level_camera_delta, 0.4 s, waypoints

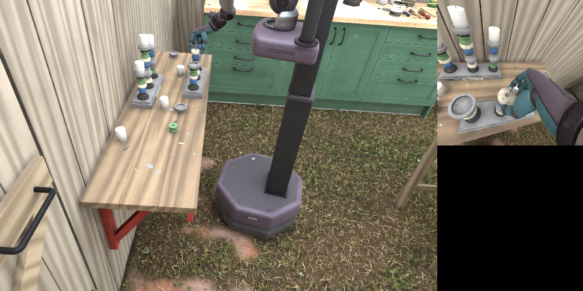R -75 633 1503, -21 91 -35, -86 1 52, 26, tips 14 18 124, 16 73 125, 6 45 63, -10 43 56, -22 42 51. Base. Camera 1625, 4 64 77, 100 -6 0

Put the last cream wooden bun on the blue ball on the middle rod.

R500503500500500500514t501488500i500514500m500499505r500498504l500499504 B500500500
